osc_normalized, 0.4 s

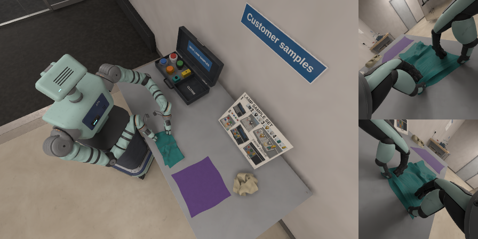R 347 85 13, 13 16 -98, 87 -48 4, 31, tips 13 19 104, 17 62 105, 4 62 105. L 412 152 12, -11 -17 -98, -69 72 -4, 10, tips 14 -31 102, 18 -51 103, 4 -56 103. Base. Camera 696 -250 1207, -18 40 -90, 93 37 -2

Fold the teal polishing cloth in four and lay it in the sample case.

[0.005, -0.006, 0.001, 0.000, 0.000, 0.000, 0.59, 0.006, 0.090, -0.013, 0.000, -0.049, -0.006, 0.000, -0.015, -0.006, 0.008, -0.010, -0.004, 0.000, 0.000, 0.000, 0.98, -0.001, 0.000, 0.007, 0.000, 0.007, 0.007, 0.000, 0.021, 0.003, 0.000, 0.000, 0.000]
